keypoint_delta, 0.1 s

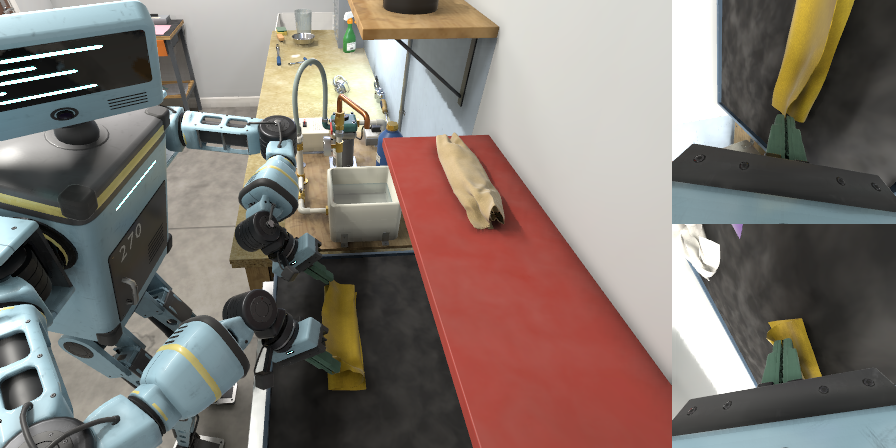R -4 701 369, 67 74 -8, -73 67 8, 2. L -19 697 588, 68 73 4, -73 68 -5, 2. Base. Camera 746, 0 67 74, 100 0 0

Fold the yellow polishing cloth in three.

R491508499500500500507494499 L491509499507493501500498500
